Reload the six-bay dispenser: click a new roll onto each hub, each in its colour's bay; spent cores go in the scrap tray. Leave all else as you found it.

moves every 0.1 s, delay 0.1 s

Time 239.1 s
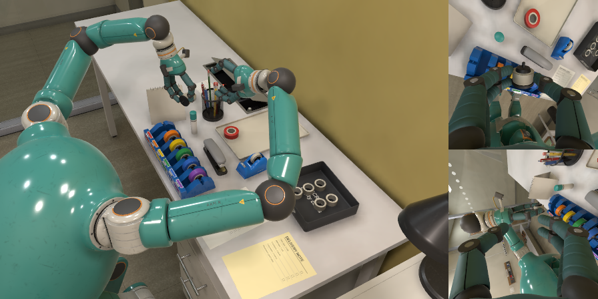C542 R495667506432540561528592471048t500467645i512532647m488532646e528678403 L470693523529595487580469448031t500523645i512476647m488475646e387664559

L514480494484462506500e511488493
L514479494484462507500e513485491
L514479494483462508500e512486491
L514479494483463508500
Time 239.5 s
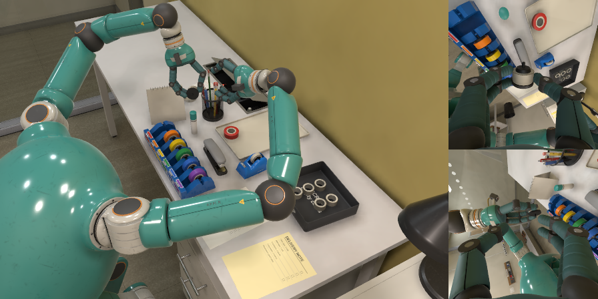C542 R495667506432540561528592471048t500467645i512532647m488532646e528678403 L476684521529594481596473508031t500523645i512476647m488475646e393659556

L514479494483463509500
L514480494484465510500
L515481492487470508500
L515483490490478506500
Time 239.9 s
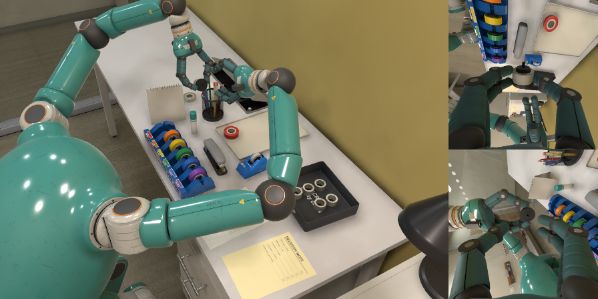C542 R495668506432540561528592471048t500467645i512532647m488532646e528678403 L483675518528592473579494561031t500523645i512476647m488475646e399654552

L513488490494488504500
L509493492498495501500
L505497496
L501499499500500500500
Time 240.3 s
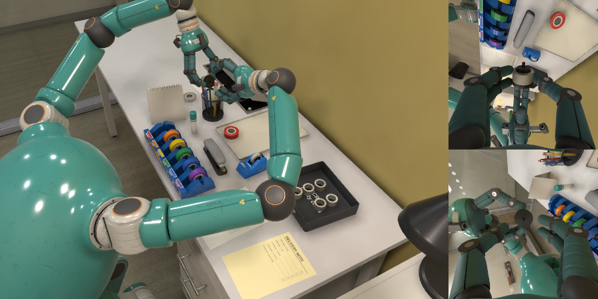C542 R495668506432540561528592471048t500467645i512532647m488532646e528678403 L488670514529591471568502574031t500523645i512476647m488475646e405650547

hold
hold
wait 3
R496502504
R491505508500499500500
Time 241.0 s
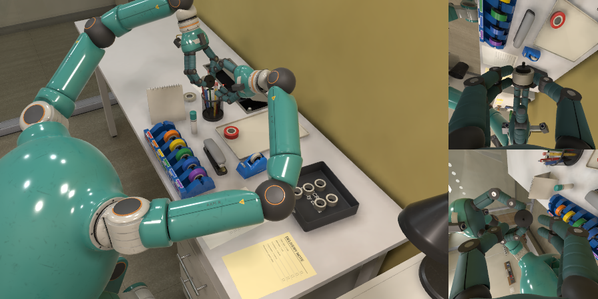C542 R495667506432540561528592471048t500467645i512532647m488532646e528678403 L488670514529591471568502574031t500523645i512476647m488475646e405650547

R487507512
R485509513t500503500i500496500m500496500
R487507511t500511500i500488500m500488500
R491505508i500488500
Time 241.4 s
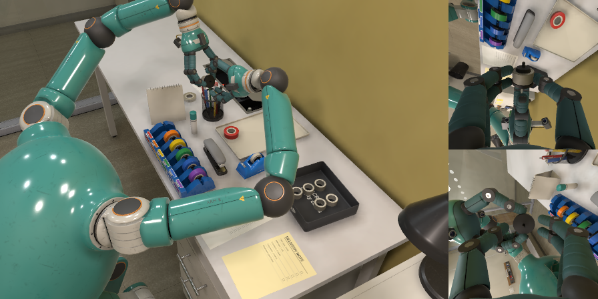C542 R490670511431540561529592472047t500468645i512531647m488532646e528679407 L488670514529591471568502574031t500523645i512476647m488475646e405650547

R496503504t500511500i500488500m500489500
Rt500503500i500499500m500499500
R499500500t500517494i500487496m500488496
Rt500533482i500474488m500475489
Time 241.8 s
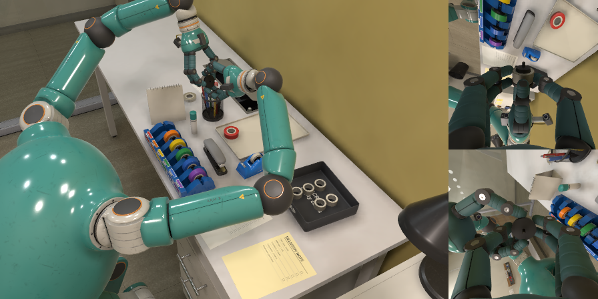C542 R487672513432540561529592472030t500476646i512522647m488523647e528679409 L487670514529591471568502574031t500523645i512476647m488475646e405650547

Rt500543471i500464481m500465482
Rt500541473
Rt500541473i500463481m500464482
hold
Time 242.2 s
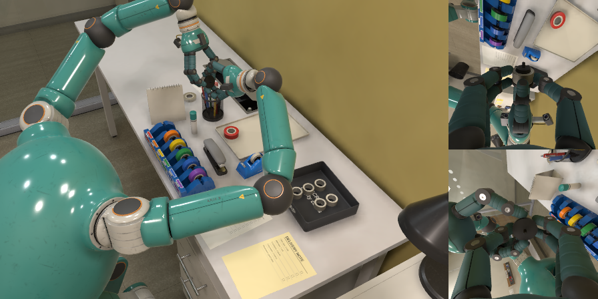C542 R487672513432540561529592472026t500479644i512522646m488522646e528679409 L488670514529591471568502574031t500523645i512476647m488475646e405650547

hold
Lt500491497i500508498m500508498
Lt500501500i500501500m500501500
Lt500502500i500499500m500499500
Lt500502500i500497500m500497500
Lt500503500i500496500m500496500
Lt500508500i500492500m500492500
Lm500494500
Li500496500m500497500
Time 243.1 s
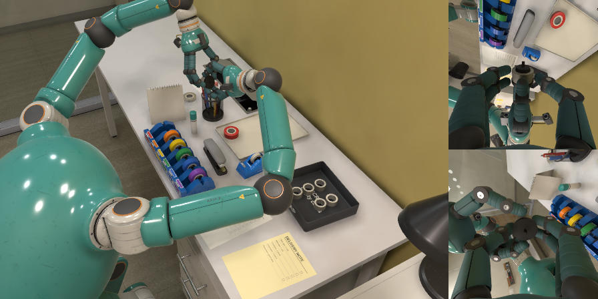C542 R487672513431540561529591472025t500479644i512522646m488522646e528679409 L488670514529591471568502574041t500529646i512471647m488470647e405650547

hold
hold
R503499498 L499498501
R507497494 L498493503
R514498488498500499500 L495489506500499500500
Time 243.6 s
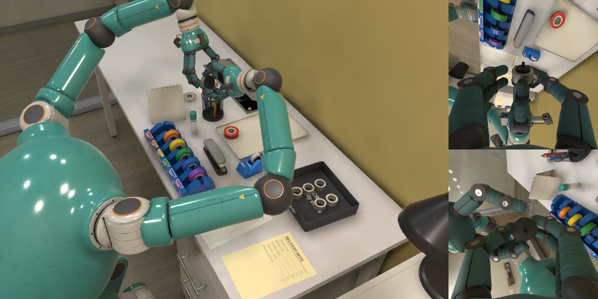C542 R488672513431540561529592472025t500479644i512522646m488522646e528679408 L487670514529591471568502574050t500534646i512467647m488467647e405650547

R522504481495500497500 L490487511500498501500
R528515476491501495500 L492497516500493504500t500505500i500495500m500496500
R529528475487503492500 L500516517500486508500
R530537475484504490500 L510534517500479511500
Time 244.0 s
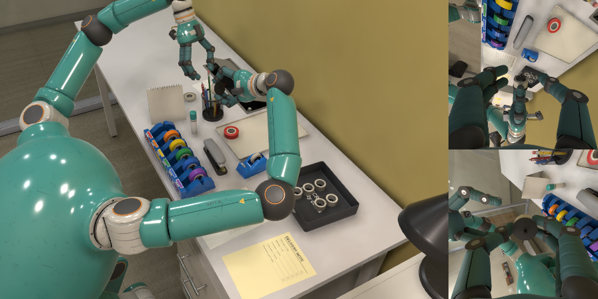C542 R496674505434548558532588465025t500479644i512522646m488522646e528678403 L484666519528592473564504577051t500535646i512467647m488466647e403649547

R531538475484504490500e500494486 L518546515500475513500
R533537473484504490500e499492485 L521552514500472513500
R533535472484504489500 L522552513501471512500e521509493
R535533471484505489500 L522552515503470512500e525510490
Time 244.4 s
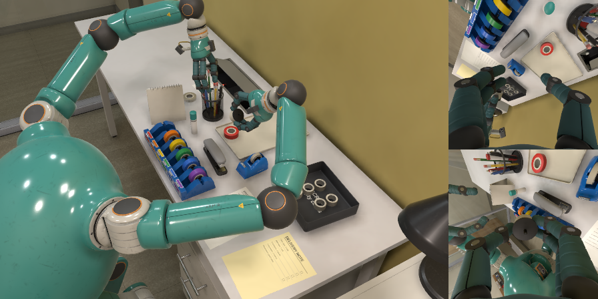C542 R511691493446569548541572444025t500479644i512522646m488522646e528676396 L491685526519596481531512594058t500538646i512463647m488463647e409653547

R536530470484505489500 L523550514504470511500
R537530468484506488500 L523553515504469510500
R537527468485506488500 L522552515505469509500
R538524468486506488500 L518548513505473508500
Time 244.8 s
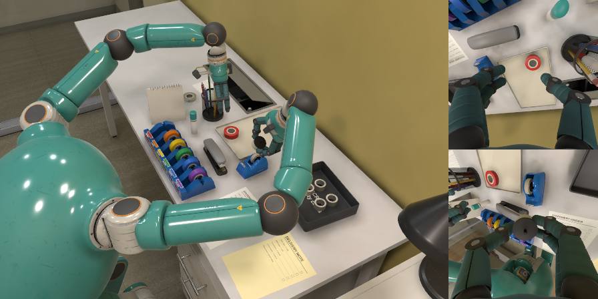C542 R527705480463587533546548425025t500479644i512522646m488522646e528674391 L500708532509599492483509598058t500538646i512463647m488463647e421659542

R539523467486506487500 L515542510504479506500
R540520466486506487500t500540474i500462480m500463481 L510532506503486503500
R540517466486506487500 L504519503502494501500
R537516468488506488500 L501508500
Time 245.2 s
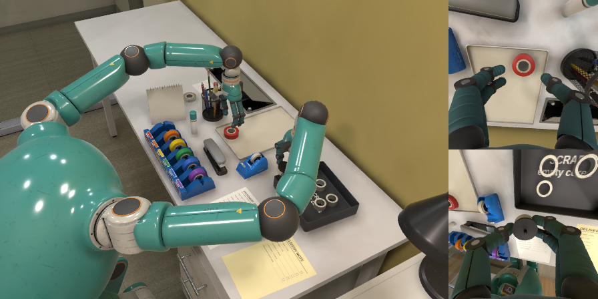C542 R545716465482597516545523414025t500479644i512522646m488522646e527674387 L507726537501600500452500588058t500538646i512463647m488463647e431668535

R533516472490505489500 L500503500500500500500
R524514479492504492500
R513511489495502495500
R505507496
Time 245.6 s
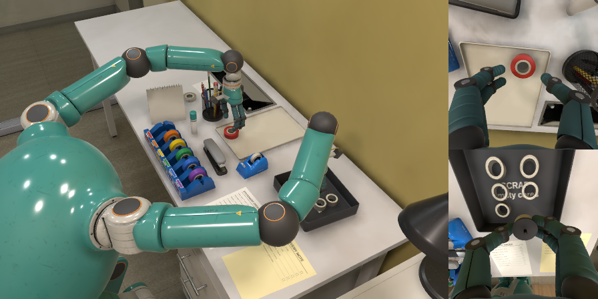C542 R560722452498600502540502408025t500479644i512522646m488522646e527675385 L507728537500600500451500587058t500538646i512463647m488463647e432669535

hold
hold
hold
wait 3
R500505501499501500500 L500504500
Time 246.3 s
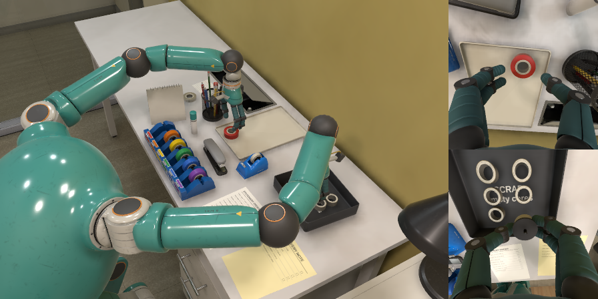C542 R561724451500600500540500408025t500479644i512522646m488522646e527675384 L507728537500600500451500587058t500538646i512463647m488463647e431669535

R500512501499501499500e500501500 L500510500
R501521501499500499500e501503501 L499517500
R501526501499500499500 L499521500
R500525501 L500521500
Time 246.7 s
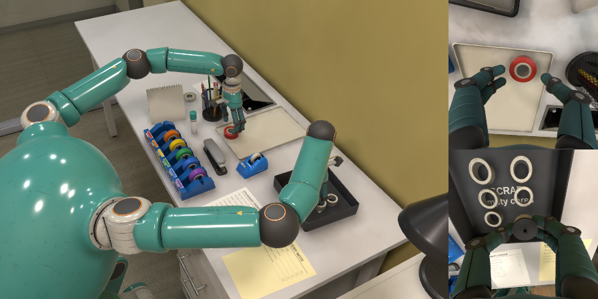C542 R561731452501600498539498408025t500479644i512522646m488522646e528676385 L507733537500600500451500587058t500538646i512463647m488463647e431671536

R500519500 L500517500
R500513499 L500510499
R500511499 Lt500496500i500504500m500504500
R500512499t500540475 Lt500488500i500512500m500512500
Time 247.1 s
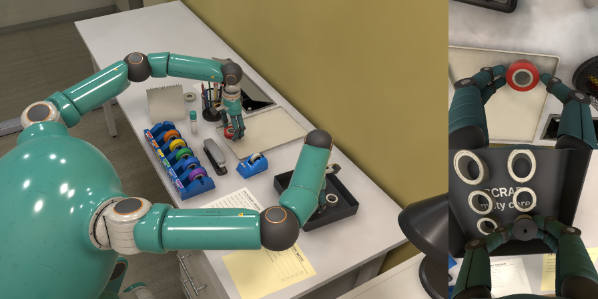C542 R561738452502600498539498408025t500479644i512522646m488522646e528679385 L507739537501600500451500587058t500538646i512463647m488463647e432674537

R501506501 Lt500488500i500512500m500512500
R500502500 Li500512500m500512500
L500500501t500482494i500513496m500513496
Lt500463484i500526490m500526490
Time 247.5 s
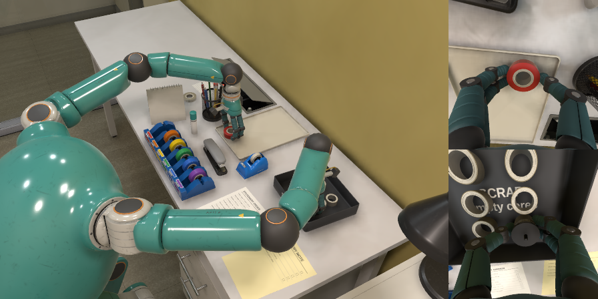C542 R561740452502600498539498408025t500479644i512522646m488522646e528680385 L507739537500600500451500587047t500534647i512470648m488470648e432674537

Lt500451473i500536484m500537484
Lt500453474m500537484
Lt500453474i500539484m500539484
hold
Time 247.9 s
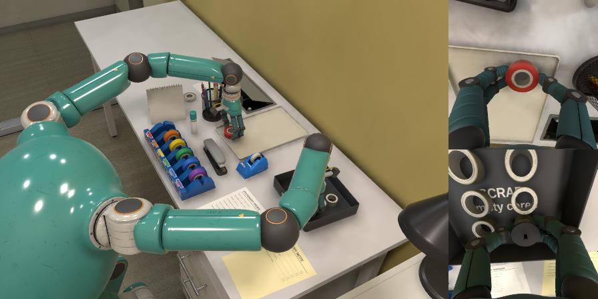C542 R561740452502600498539498408025t500479644i512522646m488522646e528680385 L507740537500600500451500587044t500531645i512469647m488469647e432675537

Lt500454475
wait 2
R500500500t500536480i500466483m500467484 Lt500458479i500535487m500535487
R500498500t500526488i500475490m500476491 Lt500463484i500531490m500531490
Rt500509497i500491498m500491498 Lt500469488i500526492m500526492
Rt500499500i500501500m500501500 Lt500474492i500521494m500521494
Rt500499500i500502500m500502500 Lt500478493i500519495m500519495
Rt500498500i500503500m500503500 Lt500479494i500518495m500518495
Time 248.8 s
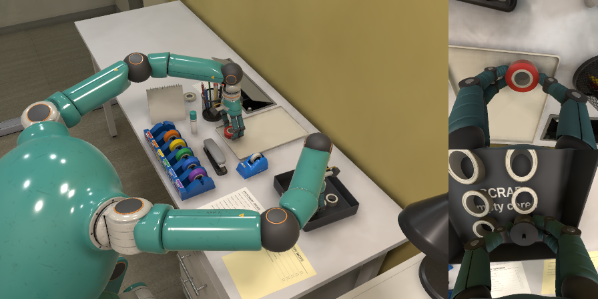C542 R561740452501600498539498408028t500477644i512523647m488523646e528680385 L507740537500600500451500587045t500531645i512469647m488469647e432675537

Rt500497500i500504500m500504500 Lt500480495i500517496m500517496
Rt500494500i500506500m500506500 Lt500481495i500516496m500516496
Rt500494501 Lt500482495i500515496
Rm500503500 Lm500515496
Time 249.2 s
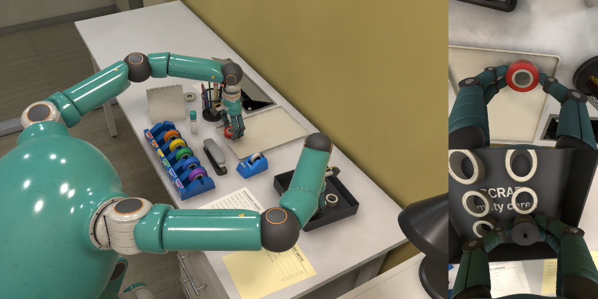C542 R561740452501600498539498408037t500473645i512527647m488527647e528680385 L507740537500600500451500587046t500532645i512469647m488469647e432675537

Ri500501500 Li500514497
R500499500 Lt500482496m500514497
R500494500
R500490500 Lt500483496
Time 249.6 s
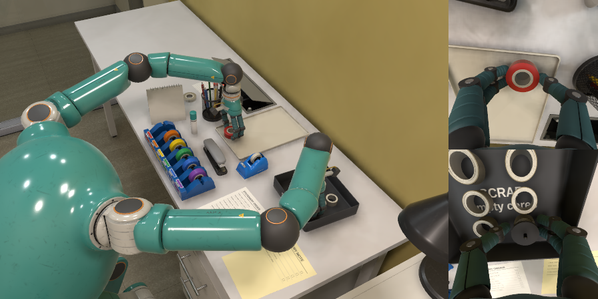C542 R561739452501600498539498408044t500469645i512530647m488530647e528680385 L507740537500600500451500587046t500532645i512469647m488469647e432675537

R500488500
R500488500
R500492500 Li500513497
hold
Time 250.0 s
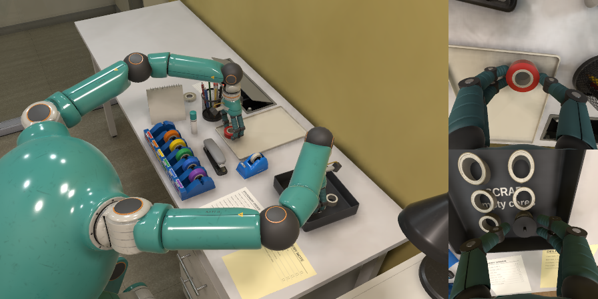C542 R561734452502600498539498408044t500469645i512530647m488530647e528678385 L507740537500600500451500587046t500532646i512469647m488469647e432675537

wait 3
Rt500508500i500491500m500492500
R500500500501500501500t500505500i500494500m500495500
Rt500505500i500494500m500495500
R501500499t500501500i500499500m500495500
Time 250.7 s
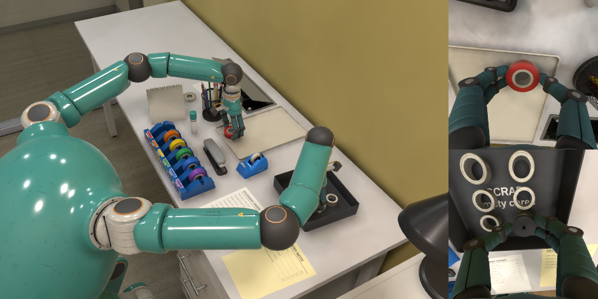C542 R561734452501600499539499408034t500474646i512525647m488526647e528678385 L507740537500600500451500587046t500532646i512469647m488469647e432675537

Rm500498500
Rt500504499i500496499
Rt500508498i500494498m500496499
Rt500507498
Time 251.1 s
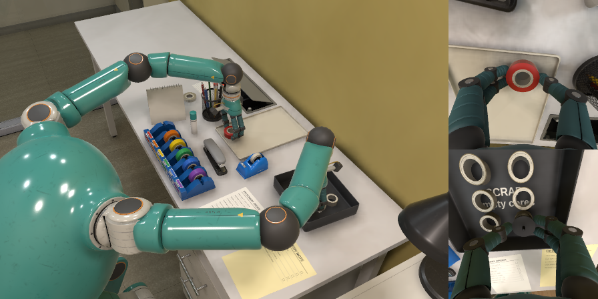C542 R561734451501600499539499408033t500474646i512524647m488525647e528678384 L507740537500600500451500587046t500532646i512469647m488469647e432675537

Rt500507498i500494498m500495498
Rt500507498
hold
Ri500494499m500495499
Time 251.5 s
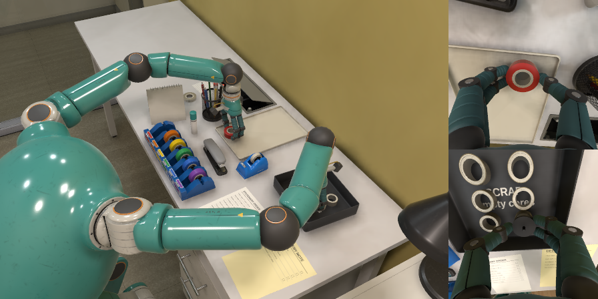C542 R561734451501600499539499408032t500475645i512524646m488524646e528678384 L507740537500600500451500587046t500532646i512469647m488469647e432675537

Rt500508498 L500499500
R500496500 L500494500
R499491500m500494499 L500486499500500499500
R498482502501500501500 L497478498497503496500
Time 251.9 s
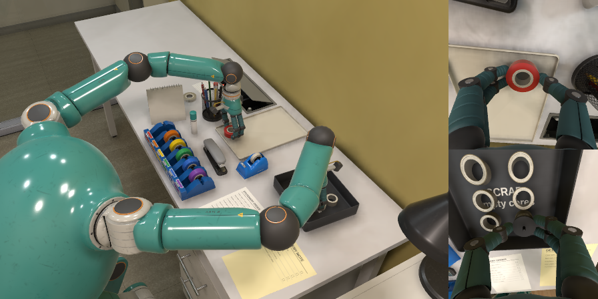C542 R561733451501600499539499408032t500475645i512524647m488524646e528678384 L507738537501600500451500587046t500532646i512469647m488469647e432674537

R494474505502499502500i500493498 L494473496494508493500
R484475514505498505500 L491474493490514486500
R473481523509497510500 L487478490487520480500
R464488532513496513500t500509497m500493498e500499503 L482478490487522476500
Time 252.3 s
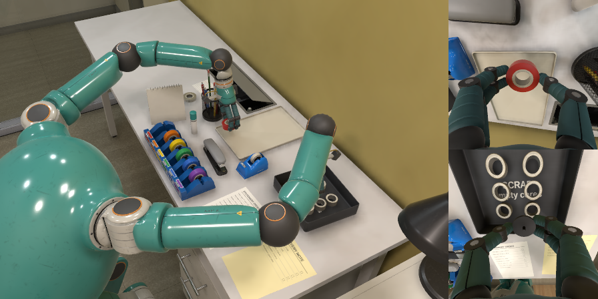C542 R556723456495600505541507409032t500475645i512524647m488524647e527675385 L504727534515598488467517593046t500532646i512469647m488469647e423669544

R459491536516495515500i500493498 L481474490488523473500
R456489538518494516500i500492498 L479468491489522471500
R456487538518494517500 L477463493490521469500
R457484537519495517500 L474458496492519468500
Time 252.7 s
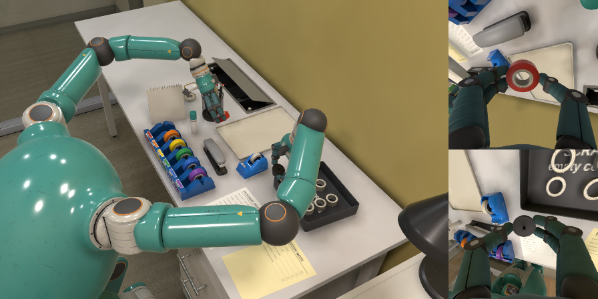C542 R537718472471592527543537418031t500475645i512524647m488524647e528677387 L496714529544581462511538592046t500532646i512469647m488469647e399673559

R459481536519496516500 L472455499493517468500
R460477534520496516500e501508503 L469453501495515467500e448512506
R460474534521495516500 L468452503496513467500e450510503
R462470532523496516500 L466451506498510468500
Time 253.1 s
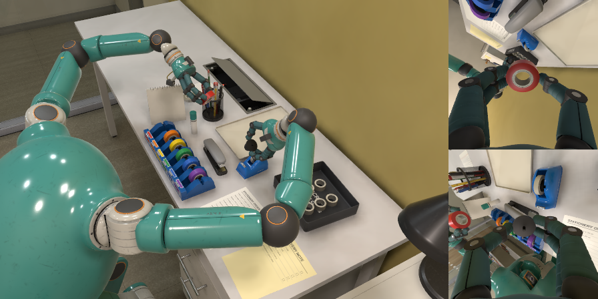C542 R518709488448571548535568436031t500475645i512524647m488524647e529681389 L484693529565549442550530581046t500532646i512469647m488469647e374679564

R464468530523497517500 L467454508498508470500
R467464527524497517500 L474460505499506474500
R470463525525497517500 L484469499499504479500
R474462521525498517500 L501483489499503487500
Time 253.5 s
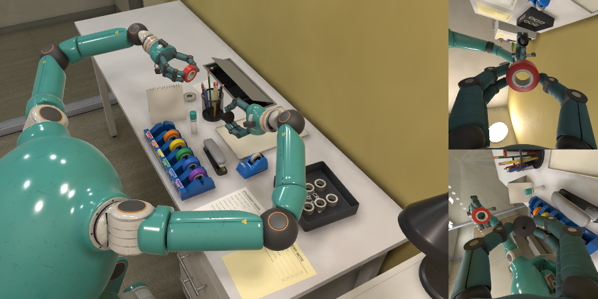C542 R502693501432536564517593466031t500475645i512524647m488524647e529689391 L471674531573518434566507575046t500532646i512469647m488469647e357682563

R478463518524499516500 L516495482499502494500
R482468515521500514500 L520501482
R484474513517500512500 L515502486
R488483510511500507500 L508501492
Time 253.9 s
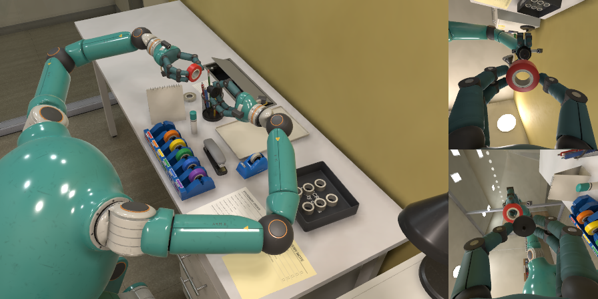C542 R492677509427497568495600499031t500475645i512524647m488524647e529701397 L477671524573511432568502573046t500532646i512469647m488469647e361685564

R491492507505500503500
hold
hold
hold
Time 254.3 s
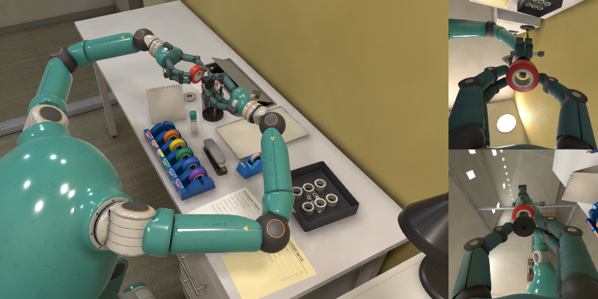C542 R489673511427489568490599506031t500475645i512524647m488524647e528706401 L478671523573511432568502573046t500532646i512469647m488469647e363685564

R500500500
Re500498499
hold
hold
hold
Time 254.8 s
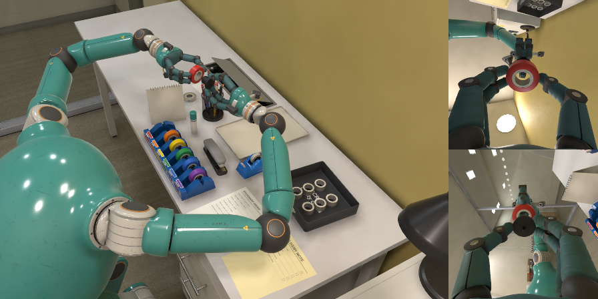C542 R489673511427489568490599506031t500475645i512524647m488524647e528705401 L478671523573511432568502573046t500532646i512469647m488469647e363685564

L503501498
L507501495500501500500
L510502492
L511502491500501500500
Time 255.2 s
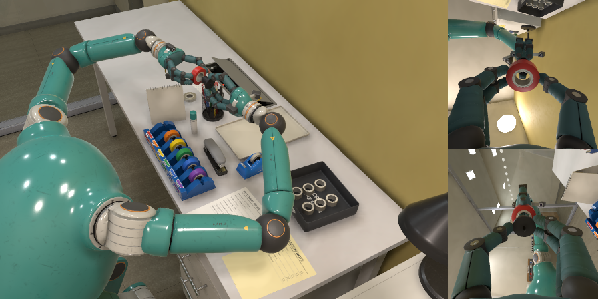C542 R489673511427489568490599506031t500475645i512524647m488524647e528705401 L480672521572511432569502573046t500532646i512469647m488469647e365686564

L511501491500501500500
L509501493
L506501494
L504501496
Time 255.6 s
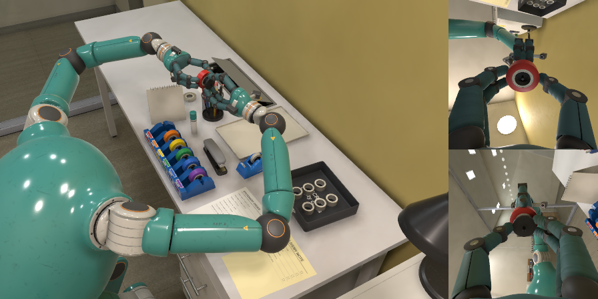C542 R489673511427489568490599506031t500475645i512524647m488524647e528705401 L484672518571511431569502572046t500532646i512469647m488469647e370686565

hold
hold
L500500500
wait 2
Rt500504499i500496499m500496499 Lt500471490i500523494m500523494
Rt500499500i500499500m500499500 Lt500457479i500535487m500535487
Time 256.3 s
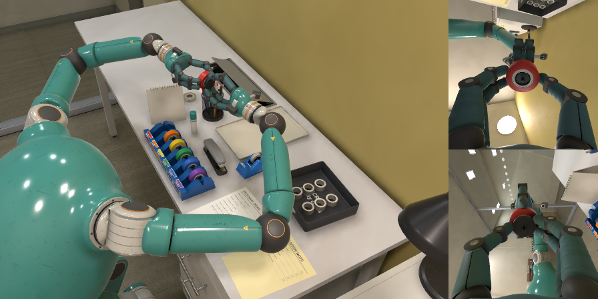C542 R489673511427489568490599506031t500475645i512524647m488524647e528705401 L485672517571511431569502572046t500532646i512469647m488469647e371686565

Rt500499500i500502500m500502500 Lt500453474i500539484m500539484
Rt500498500i500503500m500503500 Lt500453474
Rt500497500i500504500m500504500
Rt500492500i500508500m500508500 Lt500454475m500540483
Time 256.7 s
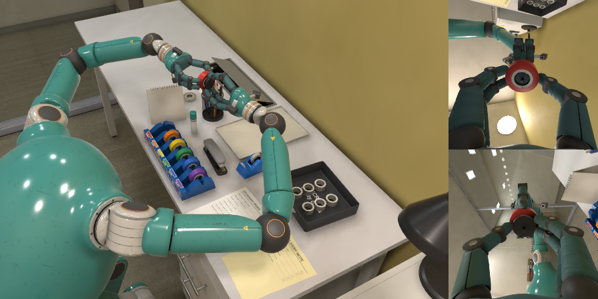C542 R489673511427489568490599506036t500473645i512526647m488527647e528705401 L485673517571511431569502572044t500530645i512469647m488469647e371686565

Rt500487500i500514500m500513500
hold
Rt500492500i500508500
hold
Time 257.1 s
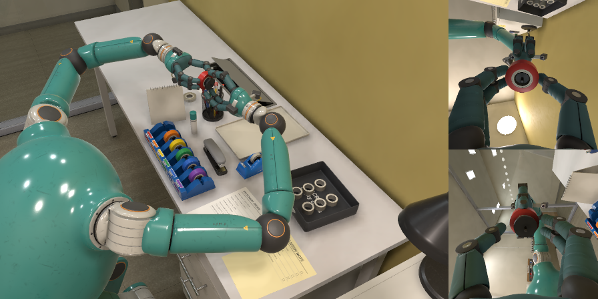C542 R489673511427489568490599506060t500461645i512538647m488538647e528705401 L485673517571511431569502572044t500530645i512469647m488469647e371686565

hold
hold
R502500498
R505501495
R507495493
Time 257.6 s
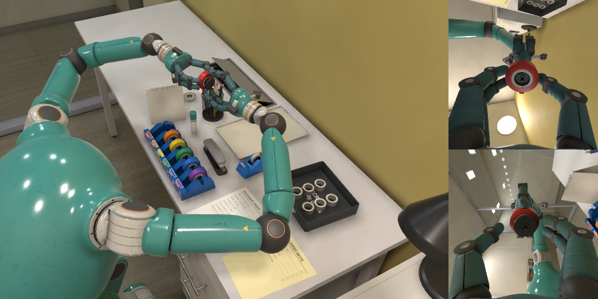C542 R490673511427489568490599506064t500459645i512540647m488540647e528705401 L485673517571511431569502572044t500530645i512469647m488469647e371686565

R508486493
R505479495
R501478499
R496482503
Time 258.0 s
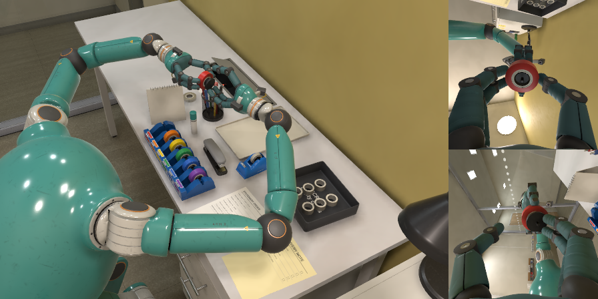C542 R493667508427489568490599506064t500459645i512540647m488540647e528702399 L485673517571511431569502572044t500530645i512469647m488469647e371686565

R493491507
R492497508
R492499508
R490499509
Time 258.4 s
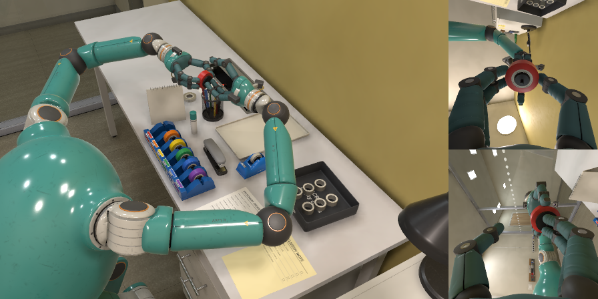C542 R490663511427489568491599506064t500459645i512540647m488539646e528699402 L485672517572511431569502572044t500530645i512469647m488469646e371686565

R488499510e499499508
R488499510e499500510 Lm500539484
R488498509m500502501e499501509
R488499508e499503508
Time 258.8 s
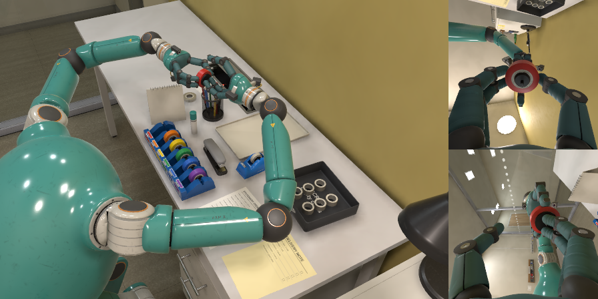C542 R489663513427491568492600504063t500459645i512539646m488538645e529698403 L484672519572511431569502572044t500530645i512469646m488469646e369686565

Ri500502501m500503502e499504507
hold
Ri500502502m500503503
hold
R492499504i500502502m500504503
